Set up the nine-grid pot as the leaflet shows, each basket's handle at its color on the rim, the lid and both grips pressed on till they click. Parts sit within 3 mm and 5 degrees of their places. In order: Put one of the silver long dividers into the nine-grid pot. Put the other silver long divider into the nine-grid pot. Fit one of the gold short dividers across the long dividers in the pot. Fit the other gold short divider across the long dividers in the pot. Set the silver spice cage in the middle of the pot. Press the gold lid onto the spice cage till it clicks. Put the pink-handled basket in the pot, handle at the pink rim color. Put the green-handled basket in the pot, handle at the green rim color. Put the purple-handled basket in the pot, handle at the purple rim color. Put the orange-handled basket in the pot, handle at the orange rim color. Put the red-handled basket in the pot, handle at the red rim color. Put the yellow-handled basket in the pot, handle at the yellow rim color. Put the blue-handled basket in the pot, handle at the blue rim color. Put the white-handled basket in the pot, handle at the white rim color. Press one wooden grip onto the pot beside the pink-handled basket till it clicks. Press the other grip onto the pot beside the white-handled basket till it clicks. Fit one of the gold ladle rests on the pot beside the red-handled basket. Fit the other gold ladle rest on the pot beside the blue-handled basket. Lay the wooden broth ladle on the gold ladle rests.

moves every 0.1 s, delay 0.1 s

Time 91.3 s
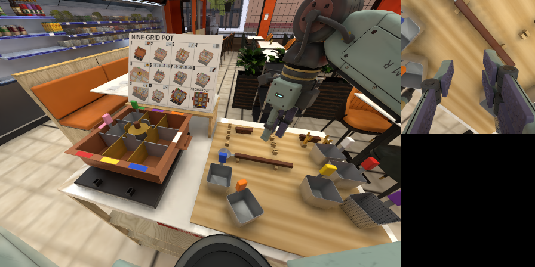C541 R557562319499600501586500551036e589541241

R548503476500508499500e497502461
R548503477500508499500e498506466
R548503476500509499500e495503468
R546503477500508500500e494501471
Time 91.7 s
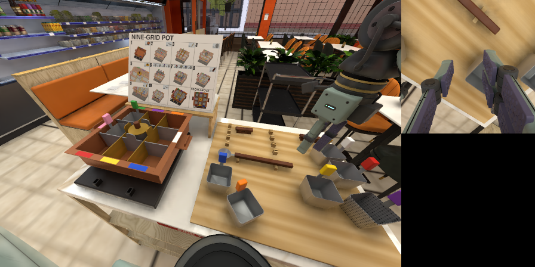C541 R578564308500600502592499540036e588543225

R547503477500508500500e493500474
R548503477500508499500e495503480
R547503476500508499500e494500483
R547502476499508500500e494499486
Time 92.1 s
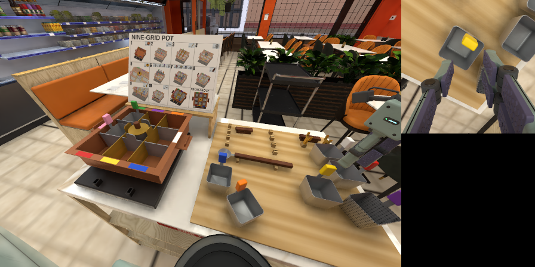C541 R599565298500600502596499528036e585544216

R547502477499508500500
R545504478499508500500
R534507483499506499500
R523508489499504499500e498498497
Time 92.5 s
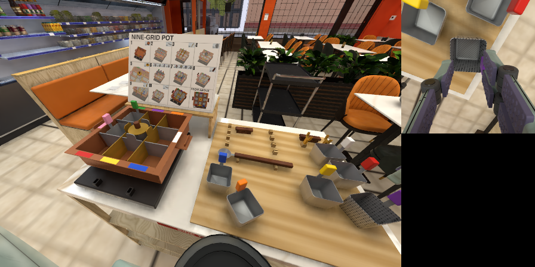C541 R619566287499600501599501516036e585545213

R512505495e496493498
Re498497499
hold
hold
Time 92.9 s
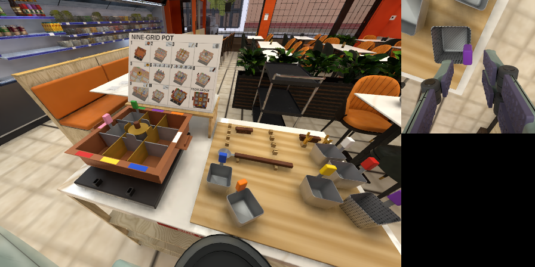C541 R624568285500600500599500514036e584544213

hold
hold
R500508500
R500517500500501500500
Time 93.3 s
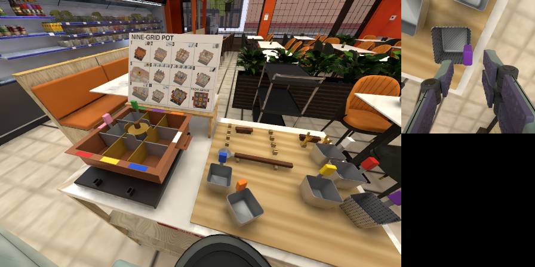C541 R624569285500600500599500514036e584545212

R500524500
R500525500
R500525500
R500523500
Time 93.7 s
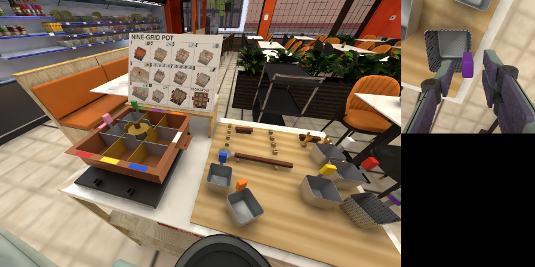C541 R624580285500600500599500513036e585550209

R500517500e499504495
R500511500e498498497
R499505500e498497498
hold
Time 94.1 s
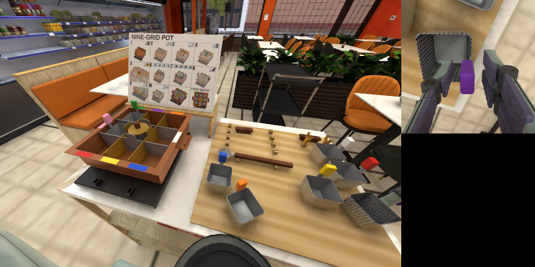C541 R623585285500600500599500513036e585551208

hold
R501499500500500500464
hold
hold
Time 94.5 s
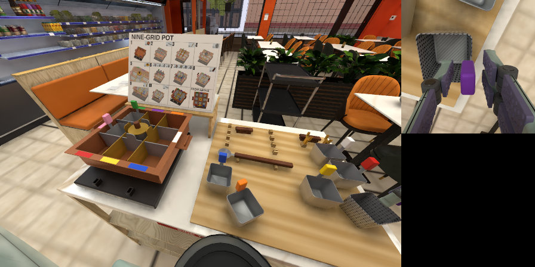C541 R624585285500600500599500513031e585550208

hold
hold
hold
hold
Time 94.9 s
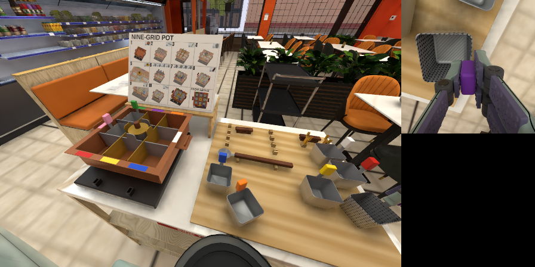C541 R624585285500600500599500513014e585550208

hold
hold
hold
R500490500
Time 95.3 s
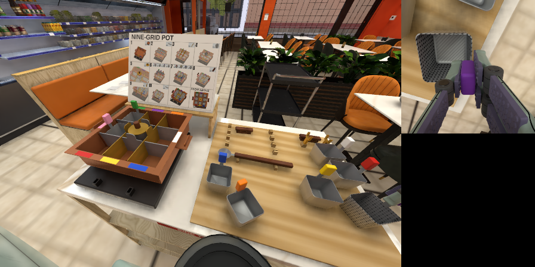C541 R624585285500600500599500513013e585550208

R499478500
R495467500501499500500
R488461501501497500500
R475461503502493500500e497490503
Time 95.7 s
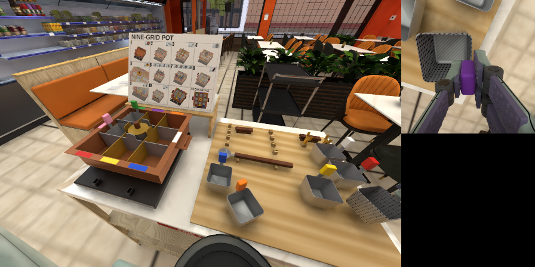C541 R621573285500600501599500515013e583545210

R462466506503490500500e500499500
R453476509503488500500e500501499
R449484513502488500500
R448490517501489501500
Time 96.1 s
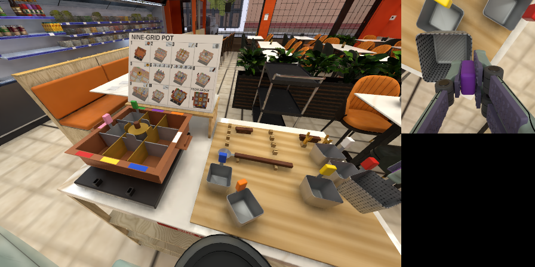C541 R602561289501600505595497531013e582543209

R449493520501490501500e505499513
R450495523500490501500e510502522
R450495525500490501500e511500528
R451495527499491501500e511498534
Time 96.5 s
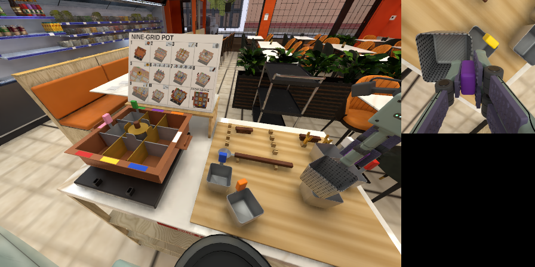C541 R580558299500600506589498545013e585543218

R452495528499491501500e509496539
R453495530500491500500e506494543
R454493531500491500500e501489544
R455492532500491500500
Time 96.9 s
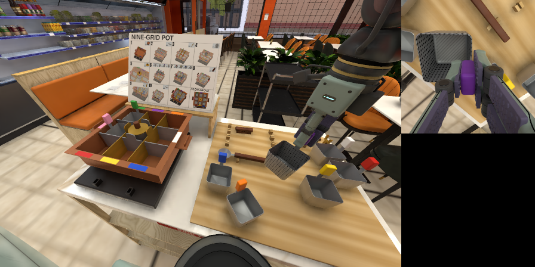C541 R559555312499600504582498557013e588539236

R455492533500491500500
R456493532500491499500e490485546
R456493533500491499500e488487549
R456494532500491500500
